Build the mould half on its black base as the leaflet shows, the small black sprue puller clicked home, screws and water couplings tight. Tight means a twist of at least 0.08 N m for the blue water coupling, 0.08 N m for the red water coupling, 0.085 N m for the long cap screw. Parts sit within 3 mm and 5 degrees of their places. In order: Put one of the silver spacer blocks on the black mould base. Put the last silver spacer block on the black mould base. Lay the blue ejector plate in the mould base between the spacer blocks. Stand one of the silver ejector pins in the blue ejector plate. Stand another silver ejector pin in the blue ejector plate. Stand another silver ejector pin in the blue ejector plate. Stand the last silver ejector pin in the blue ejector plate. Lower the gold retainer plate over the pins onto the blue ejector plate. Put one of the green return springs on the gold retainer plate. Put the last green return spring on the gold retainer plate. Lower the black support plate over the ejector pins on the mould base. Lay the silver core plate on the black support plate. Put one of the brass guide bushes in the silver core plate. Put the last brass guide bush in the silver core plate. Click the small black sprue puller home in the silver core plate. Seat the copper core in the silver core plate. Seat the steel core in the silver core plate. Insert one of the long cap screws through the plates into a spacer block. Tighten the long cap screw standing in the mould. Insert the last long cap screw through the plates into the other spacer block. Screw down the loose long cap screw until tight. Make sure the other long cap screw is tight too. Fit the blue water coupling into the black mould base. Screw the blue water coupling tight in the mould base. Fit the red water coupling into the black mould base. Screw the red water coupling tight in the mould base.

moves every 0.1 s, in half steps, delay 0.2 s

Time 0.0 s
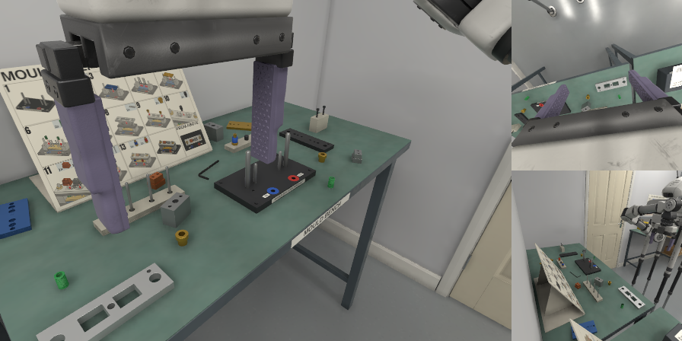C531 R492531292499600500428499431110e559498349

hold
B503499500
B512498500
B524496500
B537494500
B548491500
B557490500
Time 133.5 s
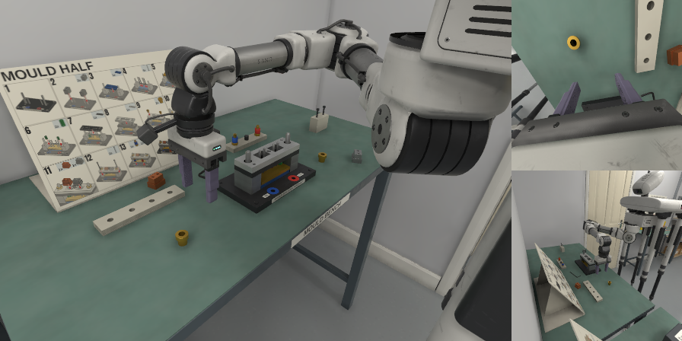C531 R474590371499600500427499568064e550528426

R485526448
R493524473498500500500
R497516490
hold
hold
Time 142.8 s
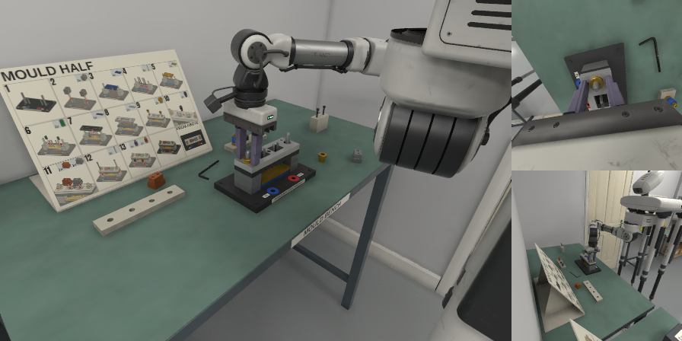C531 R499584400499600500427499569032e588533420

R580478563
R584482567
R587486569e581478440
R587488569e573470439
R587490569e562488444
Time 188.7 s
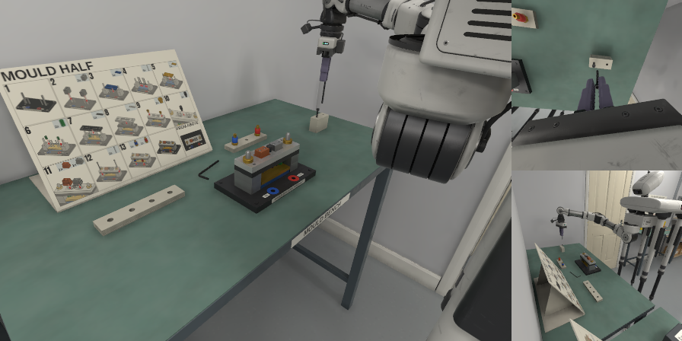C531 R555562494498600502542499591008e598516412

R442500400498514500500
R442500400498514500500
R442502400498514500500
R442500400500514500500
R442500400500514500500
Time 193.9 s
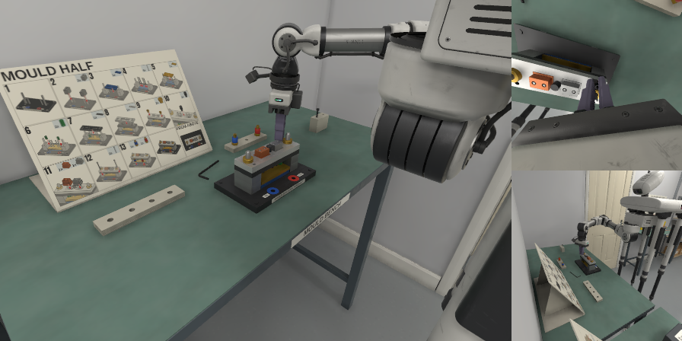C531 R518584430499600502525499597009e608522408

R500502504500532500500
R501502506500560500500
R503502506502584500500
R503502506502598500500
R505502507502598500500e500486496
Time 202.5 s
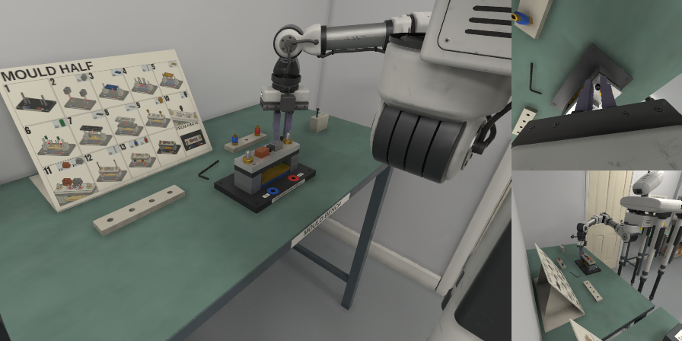C531 R519584431499600501597501525014e607517407

R493500493500376500500
R495500491500374500500
R497500492500374500500
R499500494500402500500
R498500496500448500500
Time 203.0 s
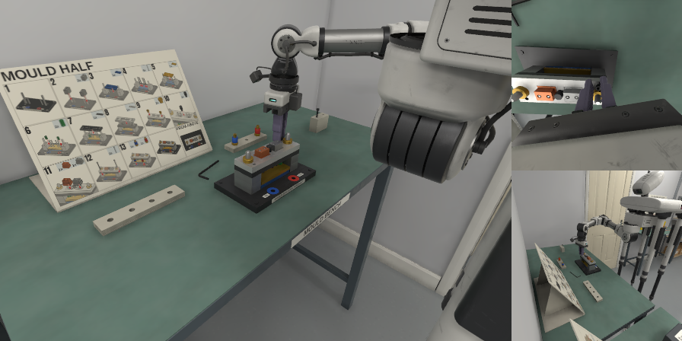C531 R518584430499600501536500593014e607522408

hold
hold
hold
R502502500500502500486
R502502500500504500500
R500500502500514500500
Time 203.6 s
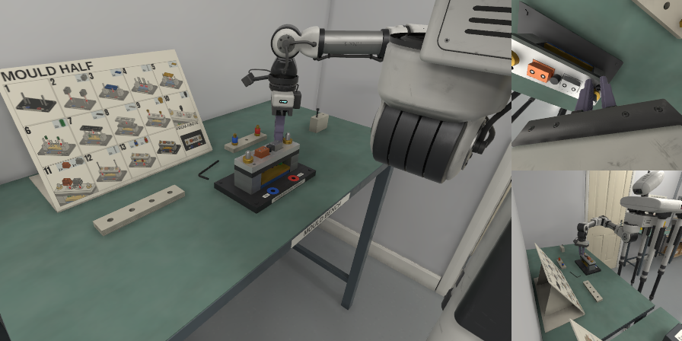C531 R518584429499600501503499600014e607524409

R500500502500530500500
R500500504500568500500
R501500506498602500500e500488498
R503500506498622500500
R506500505500626500500
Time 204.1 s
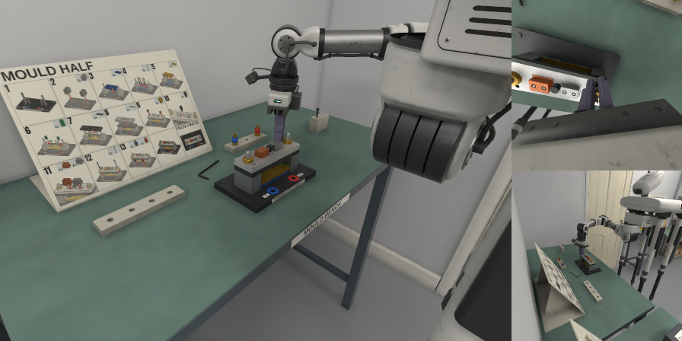C531 R518584430499600501546500589008e607522408

R508500505500626500500
R508500503500618500500
R504498500500576500500
R502498500500530500500
hold
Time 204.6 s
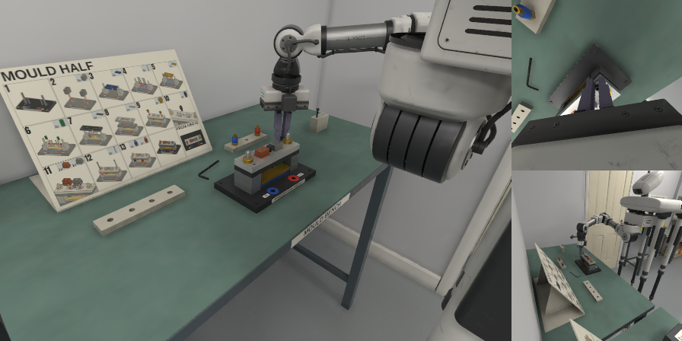C531 R520585431499600501599501511008e608516406

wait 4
R498498500
hold
hold
R498498500500500500510
R498498500500498500505
R498498500500488500500
R496498500500470500500
R494498497500432500500
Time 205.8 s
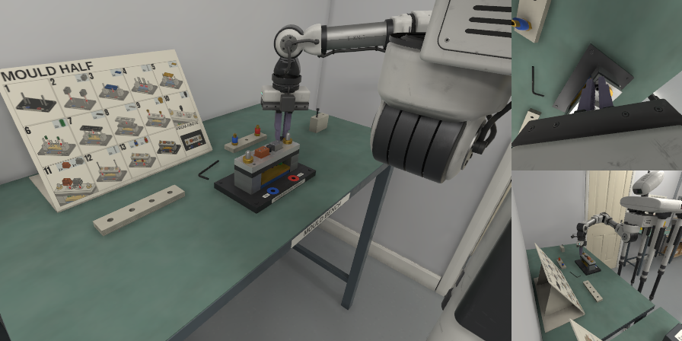C531 R520585431499600501599501510008e607516406

R492500497500396500500
R492500495500378500500e499534510
R495500493500376500500
R497500492500374500500
R497500492500382500500
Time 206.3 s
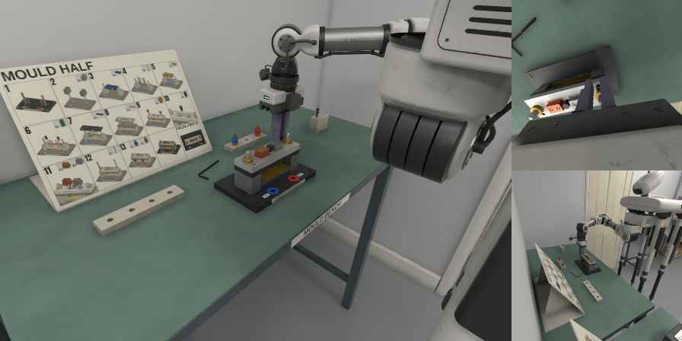C531 R518584430499600500556500583013e607522408

R499500494500424500500
R500500498500470500500
hold
hold
hold
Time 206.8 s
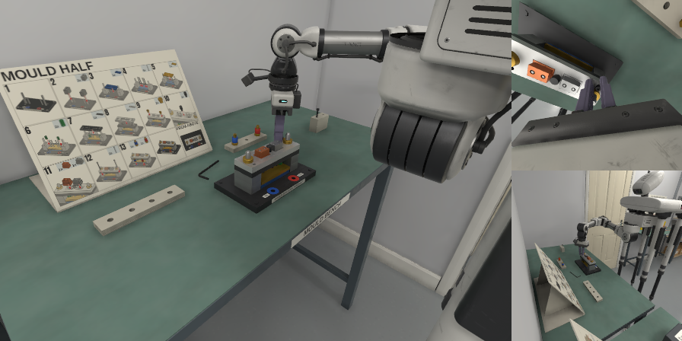C531 R518584429499600500503500600013e607524409

hold
R500502500
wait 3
R500502498500500500486
R500502498500502500500
R500500500500512500500
R500500500500530500500
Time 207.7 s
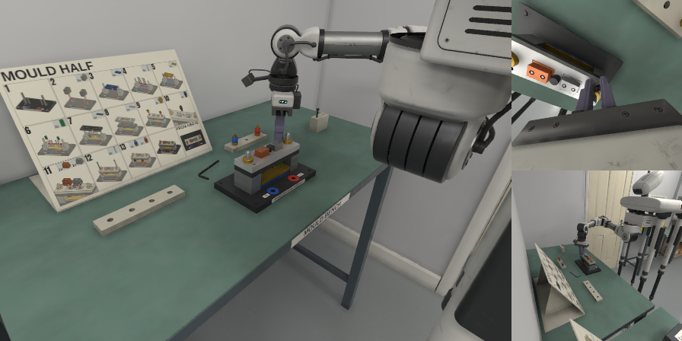C531 R518585429499600500504500600013e607525409

R502500502500568500500
R504500504498602500500
R506500505498622500500
R508500505498626500500
R508500503498628500500e503478492
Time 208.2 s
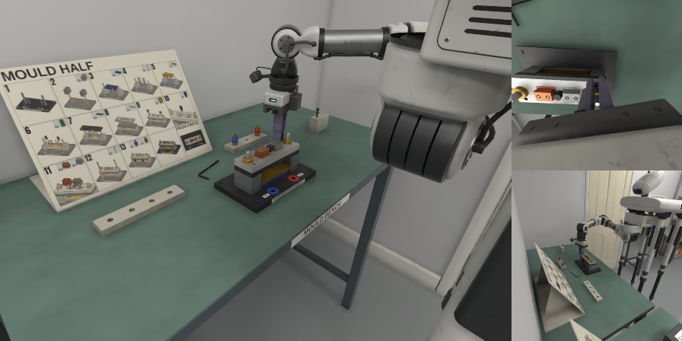C531 R518585431498600501564500577009e607521408

R508500501498620500500e503480492
R504500498498578500500e500488496
R502500498498532500500
hold
hold
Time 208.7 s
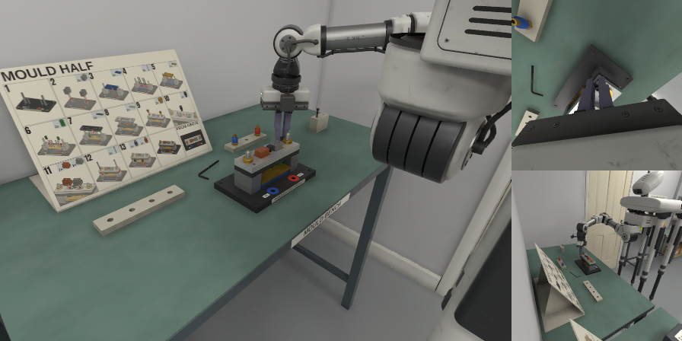C531 R520585431499600501600501509009e607516407

R498500498500500500510
R498500498500498500505
R498500498500486500500
R496500496500468500500
R494500495500432500500
R492500497500398500500
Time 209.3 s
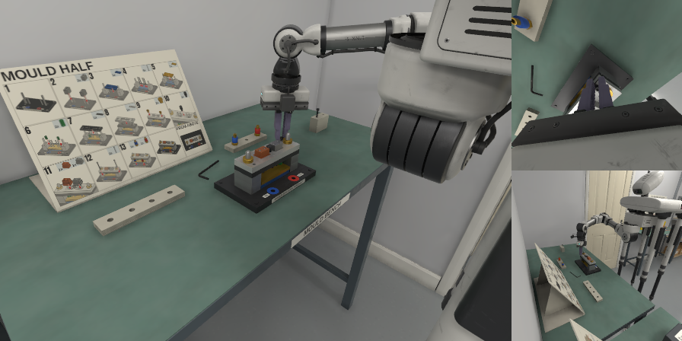C531 R519585431499600501598501519014e607517407

R492500495500378500500
R493500493500374500500
R497500492500374500500
R497500494500382500500
R498500496500424500500
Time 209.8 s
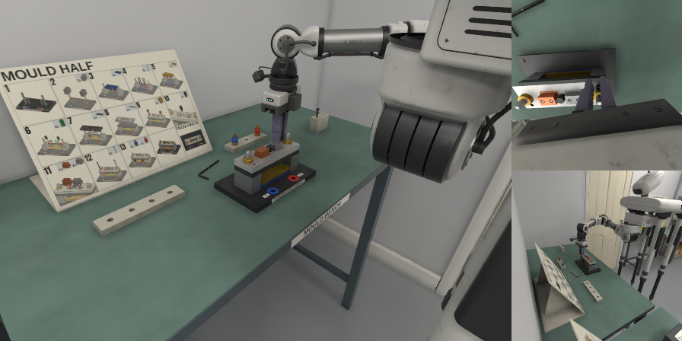C531 R518585430499600501536500593014e607522408

R500500498500470500500
hold
R500500500498500500500
hold
R500500500500500500500
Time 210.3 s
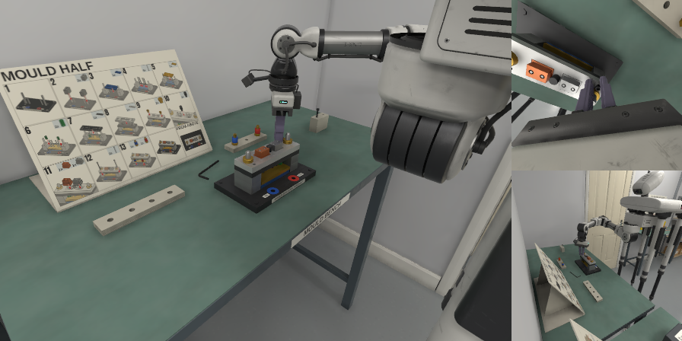C531 R518584429499600500503500600014e607524409

R500500500500500500486
hold
R500500500500504500500
R500500500500514500500
R502500500500532500500
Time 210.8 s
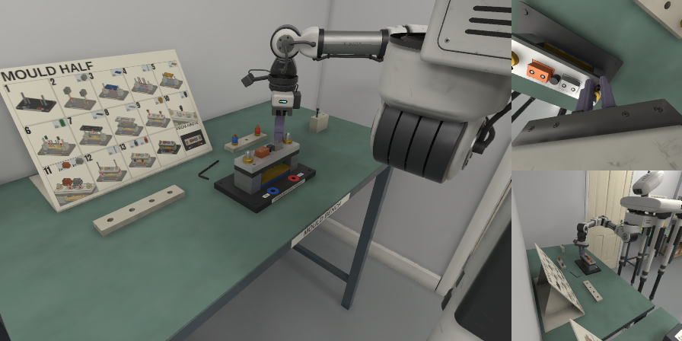C531 R518584429499600500504500600008e607524409

R502500502500568500500e500492498
R504500504500602500500
R506500505500622500500
R508500505500626500500
R508500503500628500500e503478492
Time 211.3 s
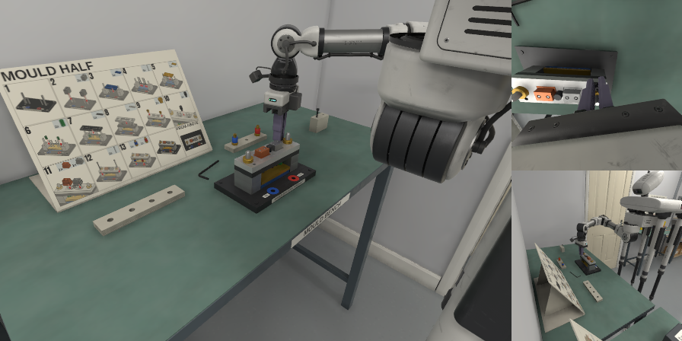C531 R518584430499600501555500584008e607522408

R508500501498620500500
R506500499498578500500
hold
R500500496500506500500
hold
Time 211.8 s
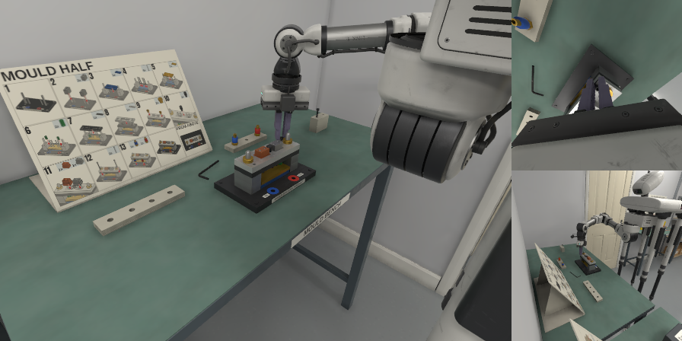C531 R520584431499600501600501509008e608517407

hold
R500500496498500500510
R498500496498498500506
R498500496498486500500
R496500496500468500500
R494500495500432500500
R492500497500398500500
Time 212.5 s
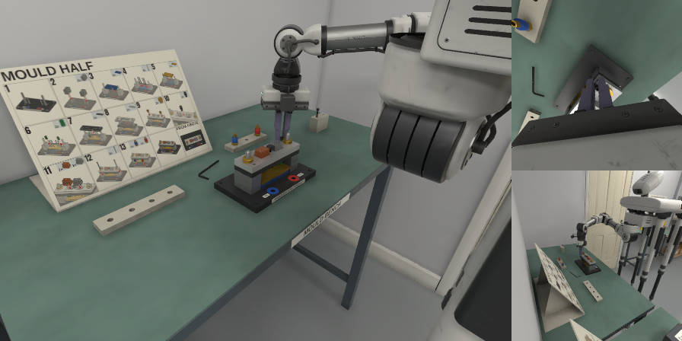C531 R520584431499600501599501512008e608517406

R492500495500378500500
R495500493500374500500
R497500492500374500500
R497500492500382500500
R498500496500424500500
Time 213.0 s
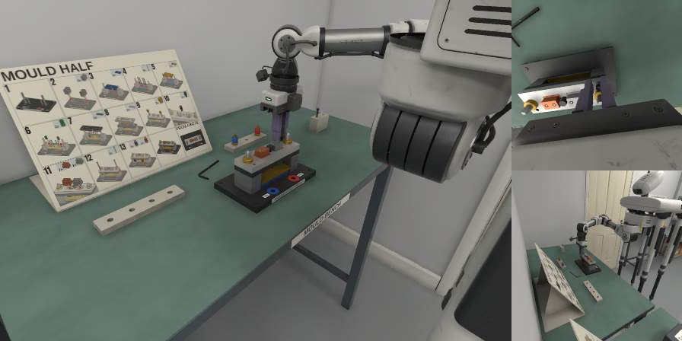C531 R518584430499600501556500583014e607521408

R498500498500470500500
hold
hold
R502500500500500500486
R502500500500502500500
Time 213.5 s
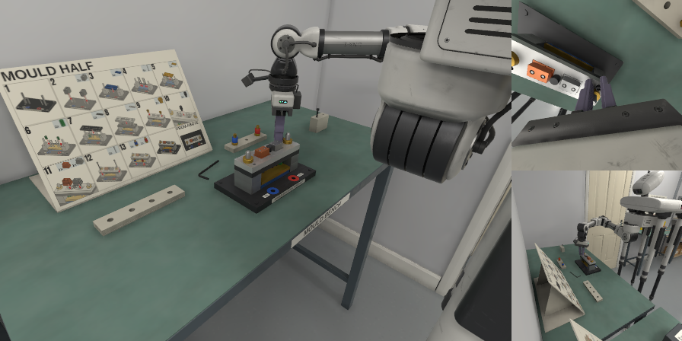C531 R518584429499600500503500600014e607524409

R500500502500514500500
R500500502500532500500
R500500502500568500500e498494500
R501500506498602500500
R503500506498622500500
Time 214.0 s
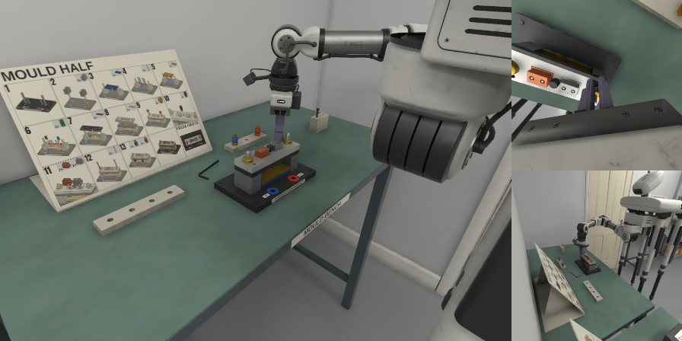C531 R518584430499600501519499598009e607523409

R506500505500626500500
R508500503500626500500
R508500503500618500500
R504500500500578500500
hold
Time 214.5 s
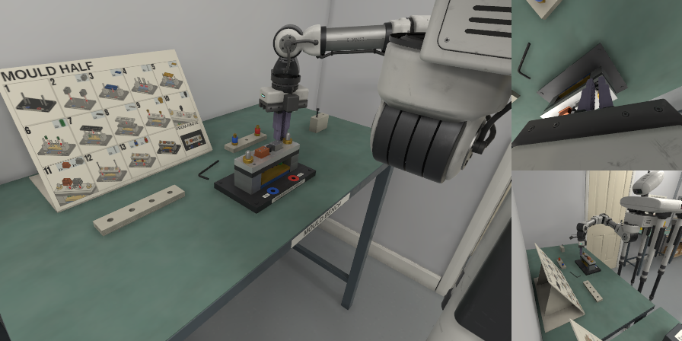C531 R519584431498600501595501531008e608518407

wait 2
R500500498500500500510
R500500498500498500505
R498500498500486500500
R496500498500468500500
R494500497500430500500e497522508
